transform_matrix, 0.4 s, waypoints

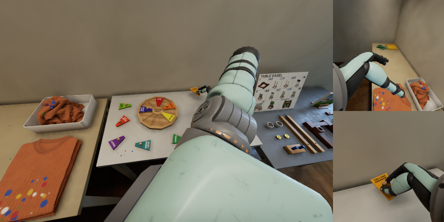R 223 -731 82, 76 13 -63, 18 -98 2, 3, tips 13 27 105, 13 49 106, 6 36 56. L 464 239 559, 59 -52 -61, -63 -77 5, 81, tips 13 10 103, 18 -89 104, 3 -89 105. Base. Head -54 50. Camera 60 -64 633, 34 -52 -78, -81 -58 4
right matrix: 0.622 0.179 0.762 0.223 0.127 -0.984 0.128 -0.731 0.773 0.018 -0.635 0.082; gripper: 0.003; thumb: 0.013 0.027 0.105; index: 0.013 0.049 0.106; middle: 0.006 0.036 0.056
left matrix: 0.503 -0.631 0.591 0.464 -0.358 -0.774 -0.522 0.239 0.787 0.051 -0.615 0.559; gripper: 0.081; thumb: 0.013 0.010 0.103; index: 0.018 -0.089 0.104; middle: 0.003 -0.089 0.105
base: 0.000 0.000 0.000
head: -0.947 0.872

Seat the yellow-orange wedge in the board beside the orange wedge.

right matrix: 0.622 -0.168 0.765 0.238 -0.089 -0.986 -0.144 -0.683 0.778 0.022 -0.628 0.082; gripper: 0.000; thumb: 0.013 0.034 0.103; index: 0.014 0.042 0.104; middle: 0.006 0.037 0.054
left matrix: 0.500 -0.631 0.593 0.464 -0.356 -0.774 -0.523 0.239 0.789 0.050 -0.612 0.559
base: 0.000 0.000 0.001
head: -0.944 0.871
